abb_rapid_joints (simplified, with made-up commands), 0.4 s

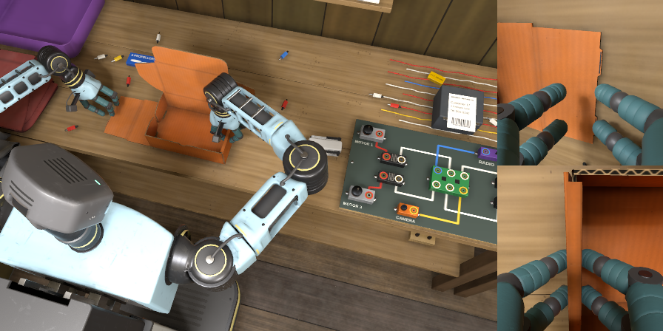R joints 93 34 -101 94 -89 80 150, 491 -121 53, 0 0 -100, 0 100 0, 3, tips 18 -13 130, 19 6 131, -19 5 130, -19 -13 131. L joints 70 64 -77 94 -80 75 117, 489 262 45, 0 -37 -93, 0 93 -37, 23, tips 18 20 131, 19 -19 131, -19 -19 131, -19 20 131. Torso joints 614. Base. Camera -65 -378 1181, 38 14 -91, 26 -96 -4
T_ROB_R: MoveAbsJ [92.5,33.9,-101.4,94.1,-88.8,79.9,149.7], v10, fine, tool0;
T_ROB_R: g_MoveTo 2.7;
T_ROB_R: Set_thumb [18.4,-12.9,130.4];
T_ROB_R: Set_index [18.6,6.0,130.6];
T_ROB_R: Set_middle [-18.6,5.5,130.4];
T_ROB_R: Set_ring [-18.6,-13.5,130.8];
T_ROB_L: MoveAbsJ [69.7,63.6,-76.5,94.1,-79.7,75.3,116.6], v10, fine, tool0;
T_ROB_L: g_MoveTo 23.1;
T_ROB_L: Set_thumb [18.5,19.9,130.9];
T_ROB_L: Set_index [18.6,-19.4,131.1];
T_ROB_L: Set_middle [-18.6,-19.4,131.0];
T_ROB_L: Set_ring [-18.6,19.6,130.8];
Set_torso [613.9];
Set_base [0.0,0.0,0.0];

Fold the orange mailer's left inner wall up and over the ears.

T_ROB_R: g_MoveTo 0.0;
T_ROB_R: Set_thumb [18.4,11.2,117.4];
T_ROB_R: Set_index [18.6,-27.9,103.7];
T_ROB_R: Set_middle [-18.6,-26.6,105.4];
T_ROB_R: Set_ring [-18.6,23.6,106.3];
T_ROB_L: MoveAbsJ [67.7,61.8,-77.5,92.9,-81.2,72.5,116.5], v60, fine, tool0;
T_ROB_L: g_MoveTo 23.3;
T_ROB_L: Set_thumb [18.5,20.1,130.9];
T_ROB_L: Set_index [18.6,-20.3,131.1];
T_ROB_L: Set_middle [-18.6,-20.2,131.0];
T_ROB_L: Set_ring [-18.6,20.5,131.0];
Set_base [0.0,0.1,0.0];
